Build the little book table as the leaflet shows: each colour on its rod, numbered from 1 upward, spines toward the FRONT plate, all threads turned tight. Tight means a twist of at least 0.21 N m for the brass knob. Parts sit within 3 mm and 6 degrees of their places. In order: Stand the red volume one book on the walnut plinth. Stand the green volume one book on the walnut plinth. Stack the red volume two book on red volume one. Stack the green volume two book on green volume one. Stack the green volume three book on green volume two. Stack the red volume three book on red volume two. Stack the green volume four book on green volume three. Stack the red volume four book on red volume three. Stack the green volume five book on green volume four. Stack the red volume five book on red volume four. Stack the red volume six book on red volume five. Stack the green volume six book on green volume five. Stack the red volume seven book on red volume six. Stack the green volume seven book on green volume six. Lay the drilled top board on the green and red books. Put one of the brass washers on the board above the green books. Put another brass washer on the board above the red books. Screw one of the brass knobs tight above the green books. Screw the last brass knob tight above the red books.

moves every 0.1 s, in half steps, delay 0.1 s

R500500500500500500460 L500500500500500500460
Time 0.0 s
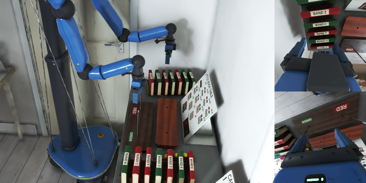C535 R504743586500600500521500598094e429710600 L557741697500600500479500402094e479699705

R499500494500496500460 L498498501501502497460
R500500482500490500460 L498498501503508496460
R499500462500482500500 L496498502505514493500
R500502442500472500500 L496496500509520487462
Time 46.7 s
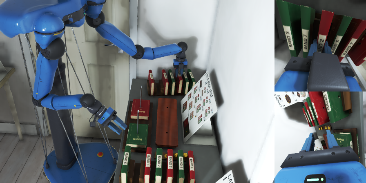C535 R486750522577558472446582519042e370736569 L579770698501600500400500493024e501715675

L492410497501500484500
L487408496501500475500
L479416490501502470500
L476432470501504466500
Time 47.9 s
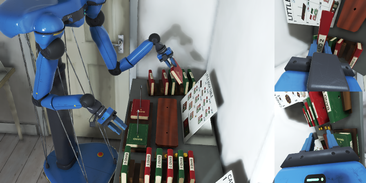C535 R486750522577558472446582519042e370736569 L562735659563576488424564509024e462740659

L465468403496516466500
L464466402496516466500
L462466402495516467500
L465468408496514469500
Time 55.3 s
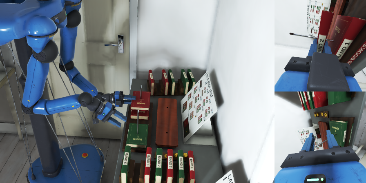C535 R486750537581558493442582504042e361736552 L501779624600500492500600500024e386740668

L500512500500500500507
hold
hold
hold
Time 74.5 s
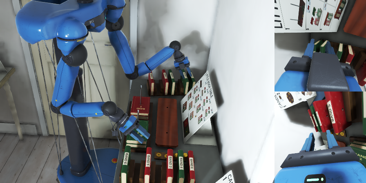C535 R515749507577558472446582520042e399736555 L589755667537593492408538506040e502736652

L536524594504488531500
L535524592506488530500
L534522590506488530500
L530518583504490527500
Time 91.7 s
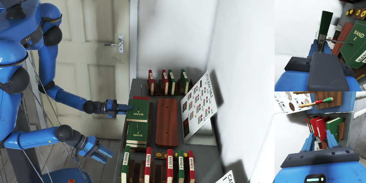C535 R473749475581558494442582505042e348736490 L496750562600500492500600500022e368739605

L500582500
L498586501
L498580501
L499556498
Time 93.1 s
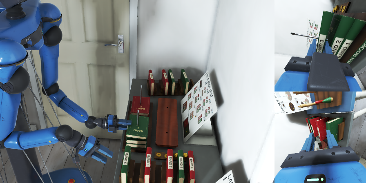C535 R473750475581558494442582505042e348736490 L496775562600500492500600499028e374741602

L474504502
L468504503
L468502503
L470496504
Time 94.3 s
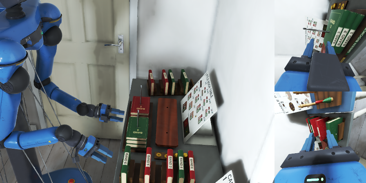C535 R473749475581558494442582505042e348736490 L485761568598519493481598501043e358735610

L511440521503500514500
L511440526504500516500
L515438535502500517500
L518438540501502520500
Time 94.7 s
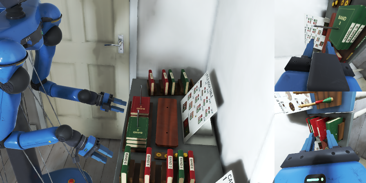C535 R473749475581558494442582505042e348736490 L487747573595530494470595502043e357735604

L522448549503502523500
L527460558503500523500
L524478553501500520500
L515496539501502515500
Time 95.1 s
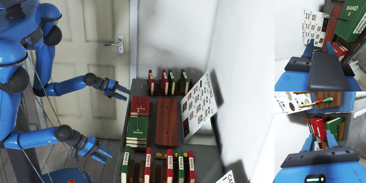C535 R473749475581558494442582505042e348736490 L493736586588547494453588504043e368740593

L508502521502500508500
hold
hold
hold
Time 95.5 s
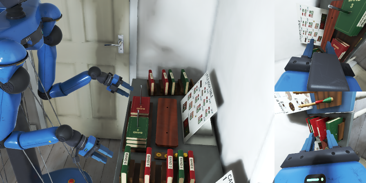C535 R473749475581558494442582505042e348736490 L494737589586550494450586505043e371740592

hold
hold
L500502500
L500504500
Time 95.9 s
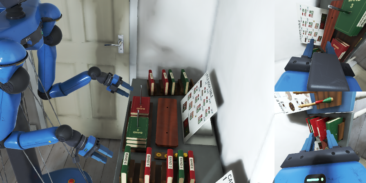C535 R473749475581558494442582505042e348736490 L494737589586550494450586505043e370740592

hold
hold
hold
B500501506
B500504516
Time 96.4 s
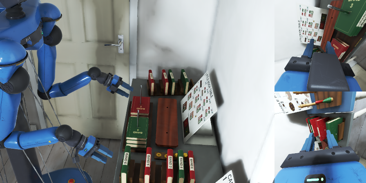C535 R473749475581558494442582505042e349736490 L494737589586550494450586504043e370740593

B499507528
B498509539
B497511550
B497513559
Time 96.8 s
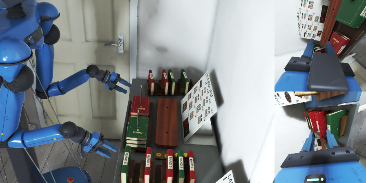C535 R479750493581558504442582498042e354736492 L487737608586550505450586498043e363740596

B497515565
B496516570
B496516574
B496516575
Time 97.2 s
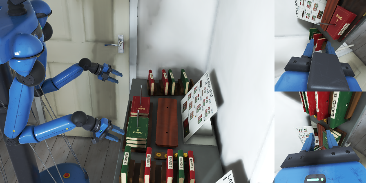C535 R485750520579558519444582487042e363736497 L471737635584550521451586489043e350740601

B496516574
B496516571
B497514566
B497513558
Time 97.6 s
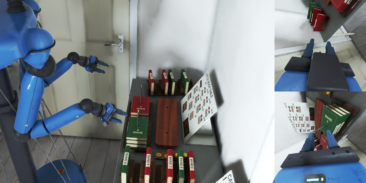C535 R485749555573558537448582475042e371736505 L445737663577550539455586478043e336740603

B498511550
B498509539
B499506528
B499504516
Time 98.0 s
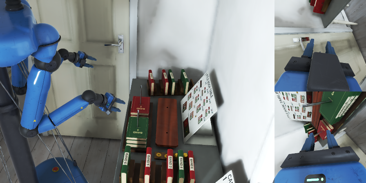C535 R481749576567558546452582468042e375736509 L426737678571550549458586472043e327740603

hold
hold
hold
hold
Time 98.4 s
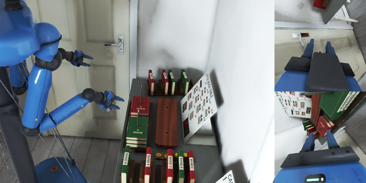C535 R480749578566558548453582467042e375736510 L424737679570550551459586471043e326740603

hold
hold
R511492490497504504504
R526484476493508508500
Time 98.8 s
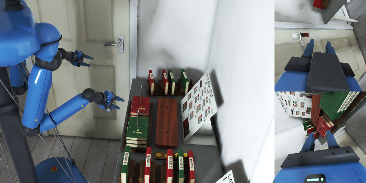C535 R480749578566558547452581467042e376736511 L424737679570550551459586471043e326740603

R547474461489514514500
R564466445486518521500
R575468436485520523500
R581476428483522524500
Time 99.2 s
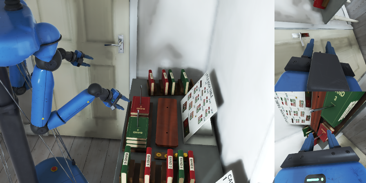C535 R492743568563570535439572466046e393742524 L424737679570550551459587471043e326740603

R580482422486522525500
R578488419488520526500
R575496418488520526500
R574502416488520526500
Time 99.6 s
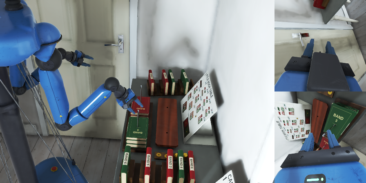C535 R509740551552583518422555471046e420741530 L424737679570550551459586471043e326740603

R572508415490520525500
R567512415492520524500
R562518413494520523500
R561524411496518522500
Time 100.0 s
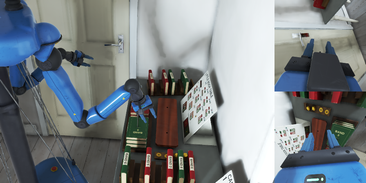C535 R524743532537593506409537480046e441735527 L424737679570550551459586471043e326740603

R556530411496518522500
R552536411496518524500
R547542411498518523500
R544546413500518522500
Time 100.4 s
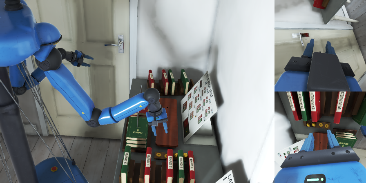C535 R538751509517599500402517495046e456727520 L424737679570550551459586471043e326740603

R539550418500518522500
R532550426501516520500
R523540444500512513500
R513526464499508507500
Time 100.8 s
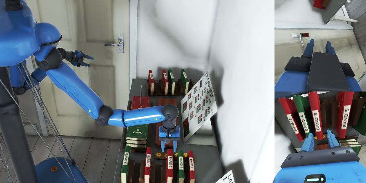C535 R544761494502600500400502505046e468716512 L424737679570550551459586471043e326740603

R505512484499504503500
hold
hold
hold
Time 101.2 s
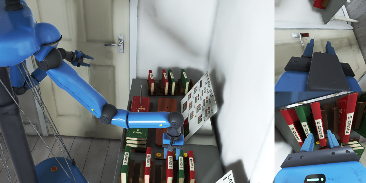C535 R546763491500600500400500508046e469714511 L424737679570550551459586471043e326740603

R502518499
R501534497
R501548497
R499556498
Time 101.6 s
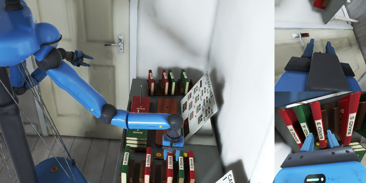C535 R546768491500600500400500508046e469715511 L424737679570550551459586471043e326740603

R500548500
R500532500
R500516500
hold
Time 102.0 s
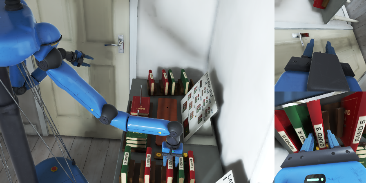C535 R546778491500600500400500508046e469715511 L424737679570550551459586471043e327740603

R500500500
R500500500500500500460
R500500500500500500460
R500498500500500500460
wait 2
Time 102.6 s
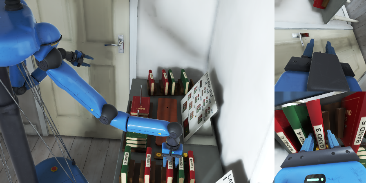C535 R546778491500600500400500508040e469715511 L424737679570550551459586471043e326740603

R500500500500500500467
hold
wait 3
R500498500
R500492500
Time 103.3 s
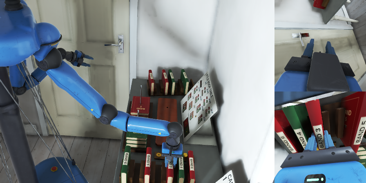C535 R546778491500600500400500508028e469715511 L424737679570550551459586471043e326740603

R500482500
R500460500
R498438501501500497500
R494418501500500491500
